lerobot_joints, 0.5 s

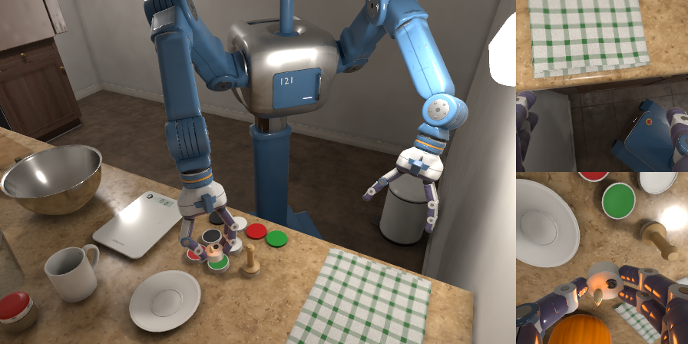R joints 142 23 84 -17 -40 -108, 646 -366 131, 27 3 -96, -22 98 -3, 28, tips 0 -22 145, 12 24 146, -12 23 147. L joints 136 -10 82 41 -46 16, 651 68 118, 17 -38 -91, -82 -57 9, 126, tips 0 76 146, 12 -74 147, -12 -74 147. Torso joints 753. Camera 1133 -395 658, -79 21 -58, 28 96 -3
{"right_j1.pos": 141.8, "right_j2.pos": 22.6, "right_j3.pos": 84.4, "right_j4.pos": -17.4, "right_j5.pos": -40.4, "right_j6.pos": -107.9, "right_grip.pos": 23, "right_thumb_x.pos": 0.0, "right_thumb_y.pos": -21.7, "right_thumb_z.pos": 145.4, "right_index_x.pos": 11.5, "right_index_y.pos": 24.3, "right_index_z.pos": 146.0, "right_middle_x.pos": -11.5, "right_middle_y.pos": 23.3, "right_middle_z.pos": 146.7, "left_j1.pos": 135.6, "left_j2.pos": -9.8, "left_j3.pos": 82.0, "left_j4.pos": 40.7, "left_j5.pos": -45.6, "left_j6.pos": 16.5, "left_grip.pos": 100, "left_thumb_x.pos": 0.0, "left_thumb_y.pos": 75.6, "left_thumb_z.pos": 145.8, "left_index_x.pos": 11.5, "left_index_y.pos": -74.1, "left_index_z.pos": 146.5, "left_middle_x.pos": -11.5, "left_middle_y.pos": -74.1, "left_middle_z.pos": 146.5, "t1.pos": 753.0}

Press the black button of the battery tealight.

{"right_j1.pos": 135.8, "right_j2.pos": 33.0, "right_j3.pos": 76.0, "right_j4.pos": -28.6, "right_j5.pos": -42.7, "right_j6.pos": -93.0, "right_grip.pos": 11, "right_thumb_x.pos": 0.0, "right_thumb_y.pos": -1.4, "right_thumb_z.pos": 137.4, "right_index_x.pos": 11.5, "right_index_y.pos": 8.5, "right_index_z.pos": 141.2, "right_middle_x.pos": -11.5, "right_middle_y.pos": 6.0, "right_middle_z.pos": 140.8, "left_j1.pos": 135.6, "left_j2.pos": -9.7, "left_j3.pos": 82.0, "left_j4.pos": 40.6, "left_j5.pos": -45.6, "left_j6.pos": 16.4, "left_grip.pos": 100, "left_thumb_x.pos": 0.0, "left_thumb_y.pos": 75.5, "left_thumb_z.pos": 145.8, "left_index_x.pos": 11.5, "left_index_y.pos": -74.1, "left_index_z.pos": 146.5, "left_middle_x.pos": -11.5, "left_middle_y.pos": -74.1, "left_middle_z.pos": 146.5, "t1.pos": 753.0}
